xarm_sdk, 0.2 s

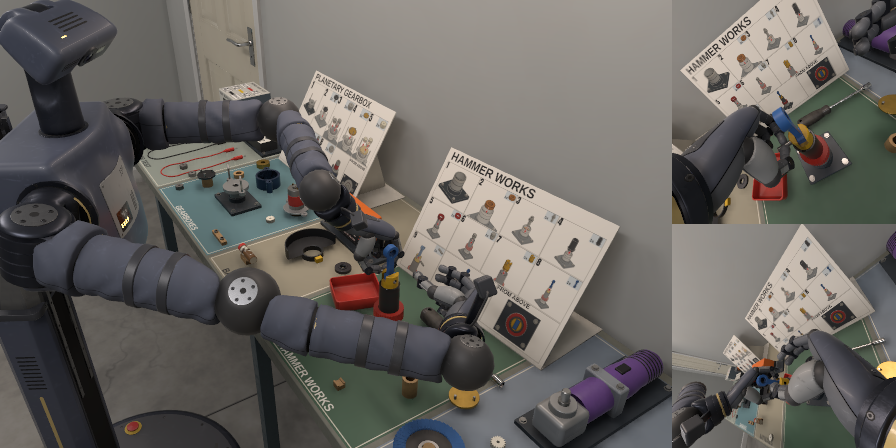R 672 -173 232, -51 86 -2, 82 48 -30, 37, tips 15 21 124, 24 73 125, 6 73 125, -10 40 66, -21 39 59. L 600 -39 143, 6 -11 -99, -89 -46 0, 0, tips 19 -37 106, 20 -53 108, 6 -45 63, -10 -43 56, -22 -42 51. Base. Camera 508 -972 836, 1 85 -53, 100 -2 -2
right.set_servo_cartesian([671.9, -172.6, 231.9, -93.6, -72.5, 34.1])
right.set_gripper_position(327)
right.move_thumb(14.7, 20.7, 124.4)
right.move_index(24.2, 72.7, 124.9)
right.move_middle(6.1, 72.5, 125.0)
right.move_ring(-10.0, 40.0, 66.1)
right.move_little(-21.3, 39.3, 59.1)
left.set_servo_cartesian([599.6, -39.1, 143.4, -179.9, -7.4, -62.8])
left.set_gripper_position(0)
left.move_thumb(19.4, -37.2, 105.8)
left.move_index(19.7, -53.5, 107.5)
left.move_middle(6.4, -44.7, 62.8)
left.move_ring(-10.1, -43.1, 55.6)
left.move_little(-22.1, -42.3, 50.8)
base.move(0.0, 0.0, 0.0)

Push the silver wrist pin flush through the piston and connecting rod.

right.set_servo_cartesian([671.5, -172.8, 232.0, -93.6, -72.5, 34.1])
right.set_gripper_position(328)
right.move_thumb(14.9, 20.2, 124.4)
right.move_index(24.1, 73.2, 124.9)
right.move_middle(6.0, 72.4, 125.0)
right.move_ring(-10.1, 40.1, 65.2)
right.move_little(-21.1, 39.3, 59.1)
left.set_servo_cartesian([600.2, -42.3, 144.2, -179.8, -7.5, -62.9])
left.move_thumb(21.1, -47.2, 100.9)
left.move_index(21.2, -42.5, 99.7)
left.move_middle(6.4, -44.7, 62.7)
left.move_ring(-10.2, -43.4, 55.5)
left.move_little(-21.5, -41.8, 51.1)
base.move(0.1, 0.0, 0.0)
